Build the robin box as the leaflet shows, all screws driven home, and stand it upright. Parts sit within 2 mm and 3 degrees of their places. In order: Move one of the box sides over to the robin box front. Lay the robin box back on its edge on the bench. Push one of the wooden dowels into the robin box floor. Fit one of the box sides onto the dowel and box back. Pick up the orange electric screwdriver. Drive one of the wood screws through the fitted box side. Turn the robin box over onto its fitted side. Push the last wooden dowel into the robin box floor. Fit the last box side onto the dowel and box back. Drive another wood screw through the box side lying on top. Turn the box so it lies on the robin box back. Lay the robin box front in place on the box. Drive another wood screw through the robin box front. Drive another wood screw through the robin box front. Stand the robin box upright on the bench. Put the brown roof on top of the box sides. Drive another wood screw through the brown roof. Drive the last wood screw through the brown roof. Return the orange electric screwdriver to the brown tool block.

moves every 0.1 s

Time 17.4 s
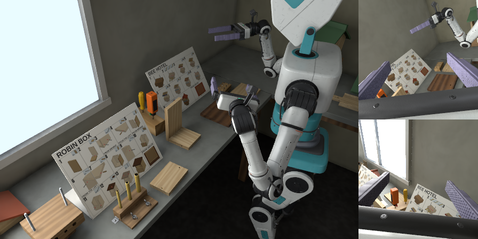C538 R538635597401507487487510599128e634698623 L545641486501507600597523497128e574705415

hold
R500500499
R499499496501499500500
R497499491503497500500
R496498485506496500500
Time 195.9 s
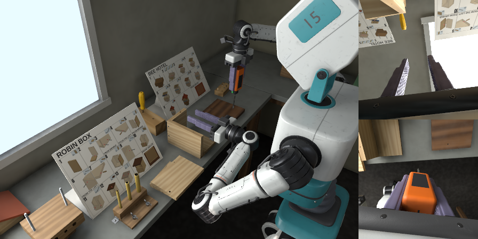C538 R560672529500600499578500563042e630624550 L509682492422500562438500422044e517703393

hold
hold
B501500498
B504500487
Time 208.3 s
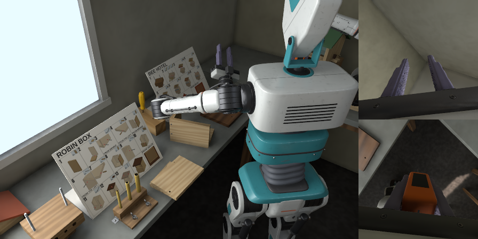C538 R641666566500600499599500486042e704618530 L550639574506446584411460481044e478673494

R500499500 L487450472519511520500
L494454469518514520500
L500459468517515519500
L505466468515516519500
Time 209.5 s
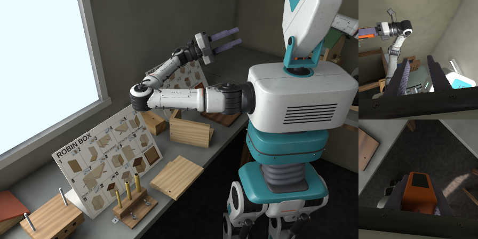C538 R641666566500600500599500486042e704618530 L562615540595470504470405499033e462644469

L518525497504517524486e506495540
L516530502504516525500e510493544
L514534507504516525500e514492548
L511539513505515525500e520488549
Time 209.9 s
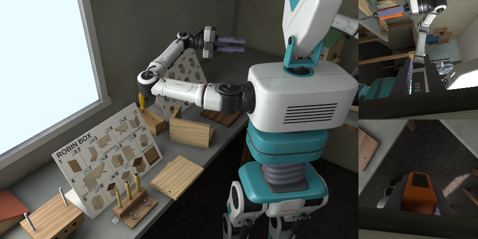C538 R641666566500600500599500486042e704618530 L568629542597508479507400495027e467641488

L508543519506513526500
L505546527507511527500
L501549533509509526500
L497551538510508525500
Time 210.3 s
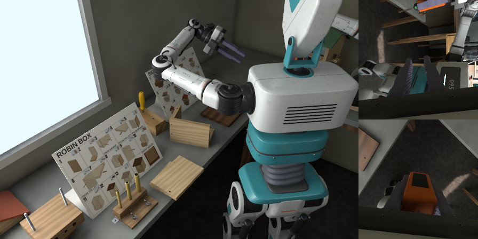C538 R641666566500600500599500486042e704619530 L570650555581548467543412479027e480635509

L494551542512506525500
L491549545514503523500
L489548547515502520500e527490520
L487547548517500518500
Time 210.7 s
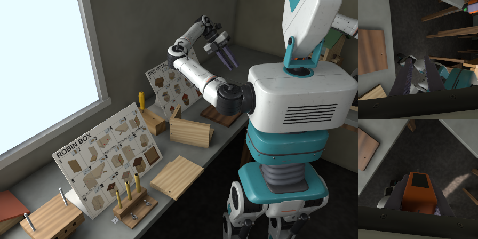C538 R641666566500600500599500486042e704619530 L566671575559577476567437460027e495630522

L486547550519498517500
L484546550520497515500
L484546550521496513500
L484546550523494510500
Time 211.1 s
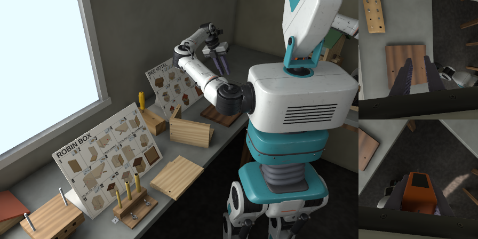C538 R641666566500600499599500486042e704619530 L560691597540591504580467449027e501631526

L485546549525493508500
L486547547527491506500
L488547544527490503500
L491545537526490500500
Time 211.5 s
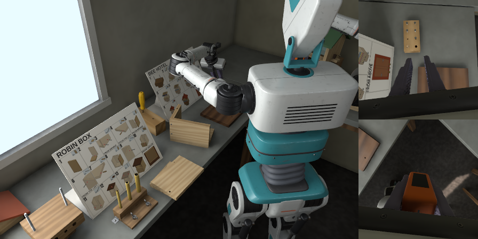C538 R641666566500600499599500486042e704619530 L554712618530585544588493454027e497639524

L495541528524491498500
L498531518518494497500
L501520509512496497500e498513497
L502510503506498498500e499506498
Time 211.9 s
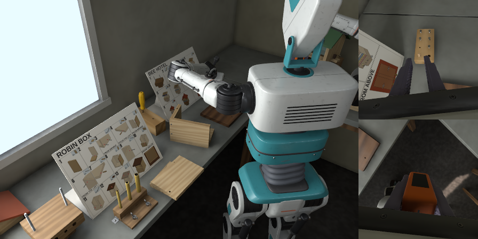C538 R641666566500600499599500486042e704618530 L553724625527571564592500461027e496647523

Le500503500
L500501500
hold
L500501501
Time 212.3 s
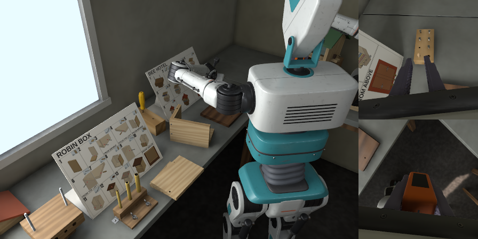C538 R641666566500600499599500485042e704619530 L553724625528571565592500461027e496648523

L503504508
L507509517501500499500
L510513523
L510515524
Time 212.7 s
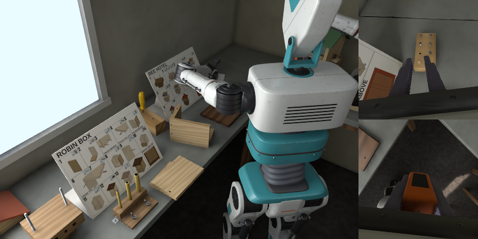C538 R641666566500600499599500485042e704619530 L557729633528570565592499460027e503652527

L507515517
L503514509
L501513505
L501512503
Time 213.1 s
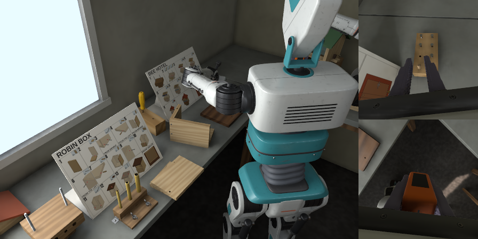C538 R641666566500600499599500486042e704619530 L558735637528570565592500461027e511658529

L500507502
hold
hold
L500500499500500500473
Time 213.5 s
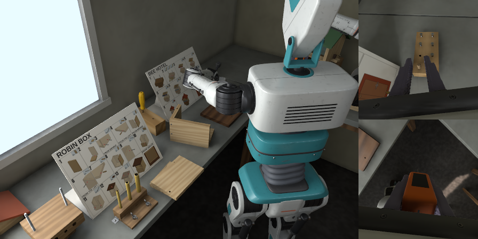C538 R641666566500600499599500486042e704619530 L559736637528570565592500461027e512659530

hold
hold
hold
hold
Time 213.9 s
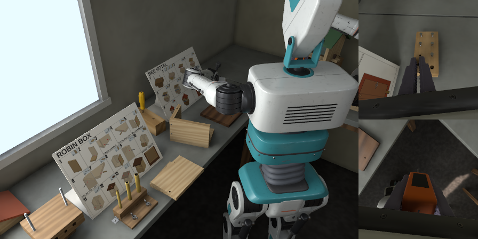C538 R641666566500600499599500485042e704619530 L559736637528570565592500461006e512659530

hold
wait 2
L500489500
L499479499
L495478494
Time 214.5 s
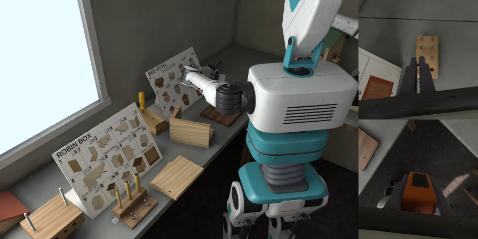C538 R641666566500600499599500486042e704619530 L558730637528570566592500461006e510656529

L491481486e479478494
L482484472e466478486
L474486460
L470487455
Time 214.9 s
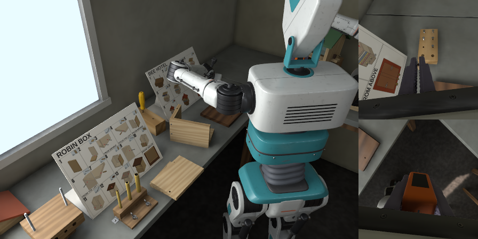C538 R641666566500600499599500486042e704619530 L549723623528570566592500461006e495647523

L470487453
L470487453
L469486453e464489456
L469486453e468488454
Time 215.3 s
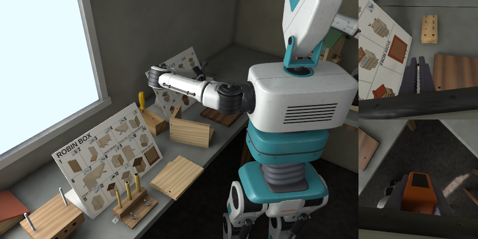C538 R641666566500600499599500486042e704618530 L535717603528570566592500461006e476643504

L469487453
L469488453
L469487453
L469487453
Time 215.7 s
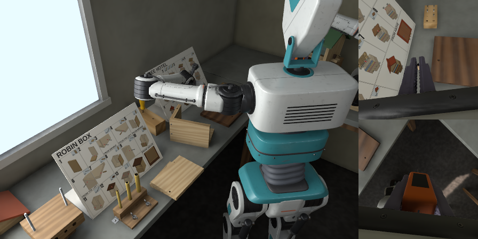C538 R641666566500600499599500486042e704619530 L520711582528570566592500461006e465641480

L468487453
L468487454
L469486454
L469487453
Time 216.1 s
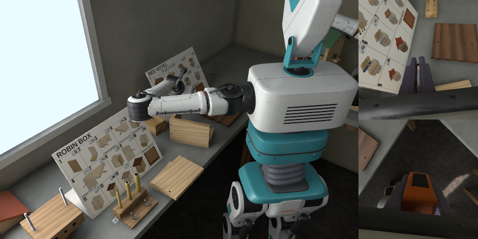C538 R641666566500600499599500486042e704619530 L506705562528570566592500461006e462643451

L468486454e515514437
L469486455e520516442
L471488457e522512451
L477491466e519509464
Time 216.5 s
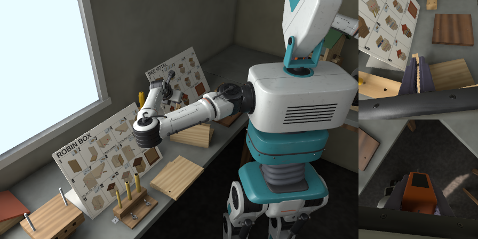C538 R641666566500600499599500485042e704618530 L493699543528570566592500461006e470649425

L483494476
L490496488
hold
hold
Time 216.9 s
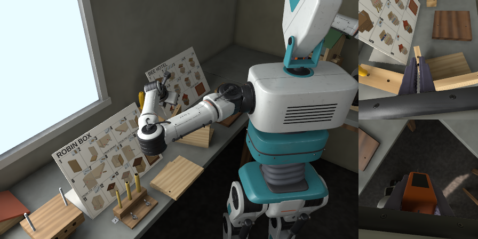C538 R641666566500600499599500485042e704618530 L490698538528570565592500460006e474651419

hold
hold
L504503510
L508507520
L509510525499500501500
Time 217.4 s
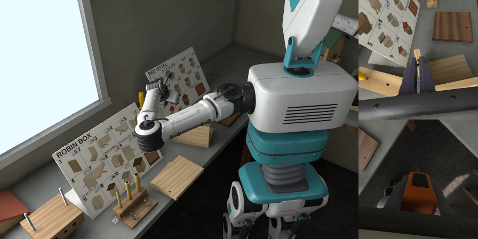C538 R641666566500600500599500486042e704618530 L492699543528570565592500460006e471649424

L508510524
L505511515
L502510505
L500506500
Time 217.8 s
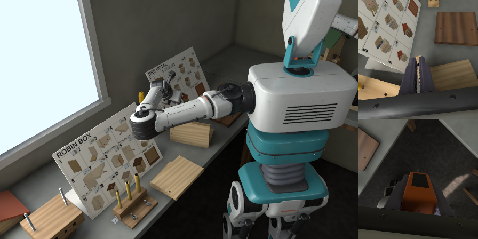C538 R641666566500600499599500486042e704618530 L494704550528571565592500460006e467647432

L500502500
hold
hold
L500503500
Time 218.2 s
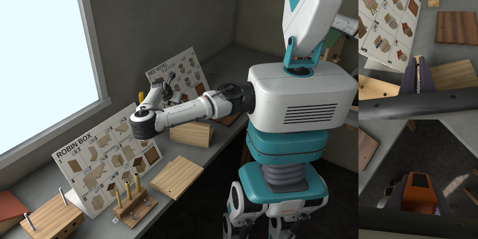C538 R641666566500600499599500486042e704618530 L494705550528571565592500460006e467647432

L500505500
L500507500
L500507499e500502500
L499508499e500502500
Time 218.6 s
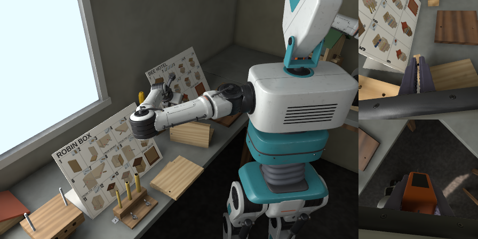C538 R641666566500600499599500485042e704619530 L494707550528570565592500461006e467647432

L499510499e500503501
Le499499502
hold
hold
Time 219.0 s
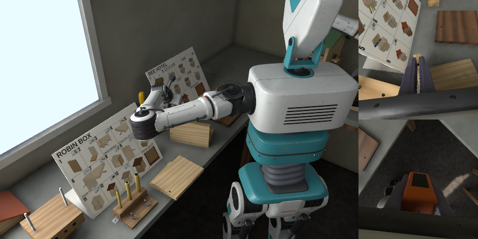C538 R641666566500600499599500485042e704619530 L494707550528570566592500460006e467647432

hold
L499505499
L499502499498500500511
hold
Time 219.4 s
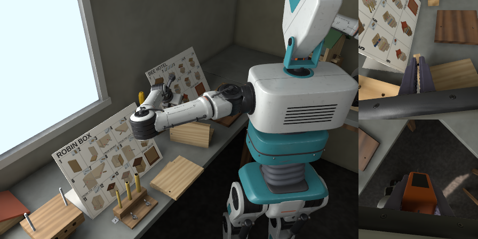C538 R641666566500600499599500485042e704619530 L494708550528570565592500460006e467647432

hold
L500501500
L500497500
L500488500
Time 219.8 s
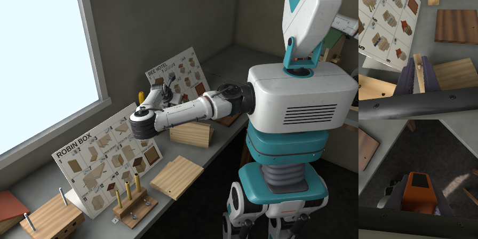C538 R641666566500600499599500486042e704619530 L494707550528571565592500460017e467647433

L500480500498500501496
L500485499492500503500
L500496499486500506492
L499502500480500508500
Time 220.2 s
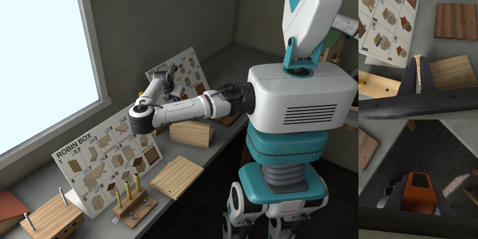C538 R641666566500600500599500486042e704619530 L494702549523582553592500460008e465645438

L499503499476500510492
L499502498475500510500
L499502497477500510500
L499503497482500508500e501489543
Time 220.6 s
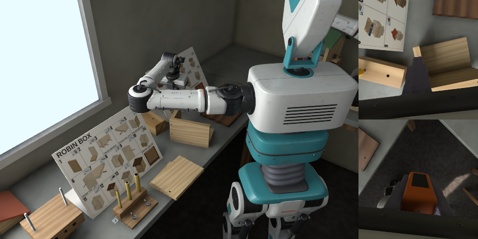C538 R641666566500600499599500486042e704619530 L494703549509597521592500460000e462641462

L499505498488500505500
L500510499494500503500
L500516499498500501500
L500516499
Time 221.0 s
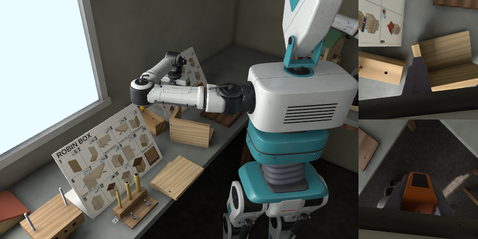C538 R641666566500600499599500486042e704618530 L494707548505599513592500461000e462639470

L500516497
L501522496
L502524494
L502522494
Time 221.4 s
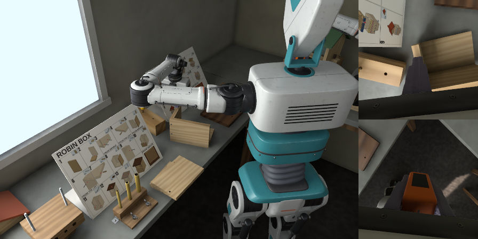C538 R641666565499600500599500486042e704618530 L494709548504599515592502461000e462639469

hold
hold
L503522493
L503524492
L503524492
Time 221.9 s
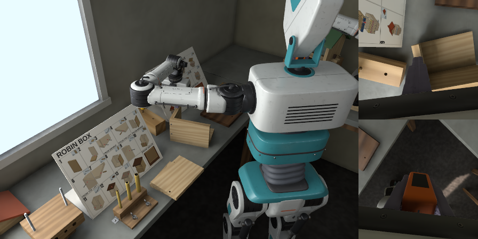C538 R642666565499600500599500486042e704618530 L494710548504599516592503461000e462640469

hold
hold
L505510493494502497500
L512498496492504496500
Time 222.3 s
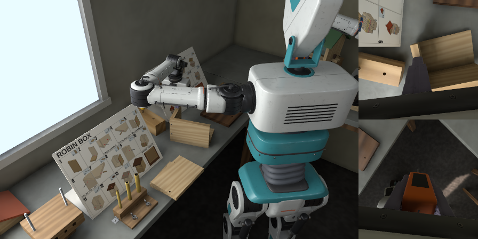C538 R641666566500600500599500485042e704618530 L495710548506599512591500459000e462640469

L532491504495509497500e505491525
L550487513499513499500e508486536
L558488516500516499500
L560490516500517499500
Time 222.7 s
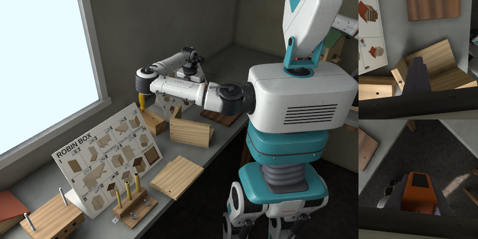C538 R641666566500600499599500485042e704619530 L517705553509599508581497441000e466635484

L560491516500516499500
L560492516500516498500
L560491517501517498500
L560491517501516499500e533490544
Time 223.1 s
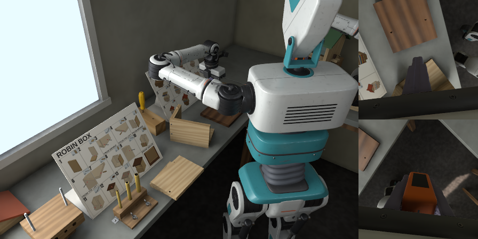C538 R641666566500600499599500485042e704619530 L544701559512599505563496423000e477632505

L560492516500516499500
L560491516500516499500
L558491516501516499500
L555492515501516498500
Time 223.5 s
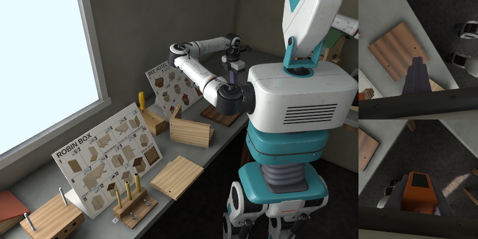C538 R641666566500600499599500486042e704619530 L570697566513599501542496409000e496629522

L544494512501512498500
L531496509501508499500
L516497505501504499500
hold
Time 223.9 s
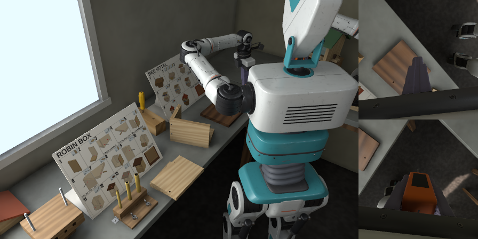C538 R641666566500600499599500486042e704619530 L582695569515599500532496405000e508629529

hold
hold
hold
B500500502
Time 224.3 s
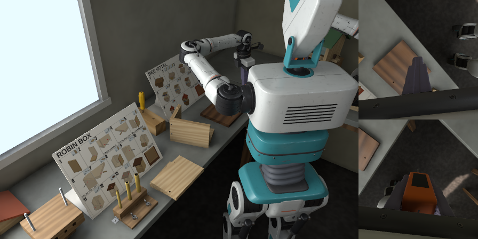C538 R641666566500600499599500486042e704619530 L582695569515599501532496405000e508629529

B500500507
B500500512
B500500517
B500500522
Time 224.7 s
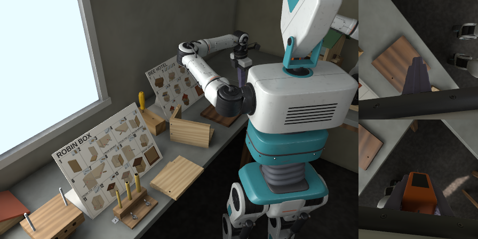C538 R636666567500600499599500490042e701619533 L577695568515599501536496407000e505629526

R499499500 B500500527
L499500499 B500500531
B500500536
B500500540
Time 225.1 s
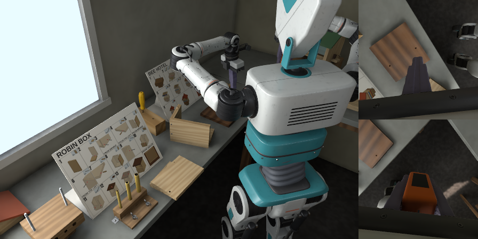C538 R624666571500600499600500500042e693619542 L565695565515599503546496411000e498629516

B500500545
B500500549
B500500553
R499499500 B500500556
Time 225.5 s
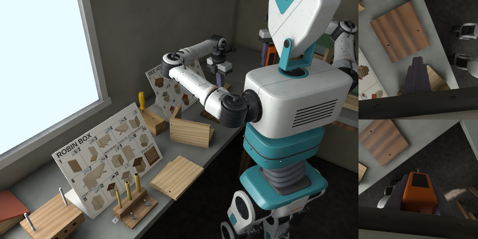C538 R605666573500600499599500516042e678619555 L548695558514599505559496420000e490629500

B500500560
B500500563
B500500566
B500500569
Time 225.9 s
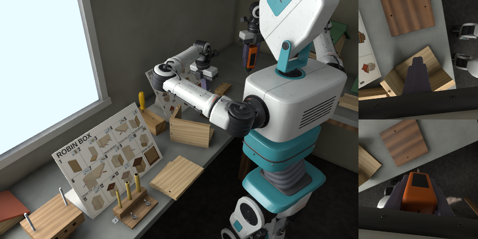C538 R581666571500600499594500535042e656619569 L527695545513599508574496433000e482629477

L499500499 B500500572
B500500575
B500500577
B500500579
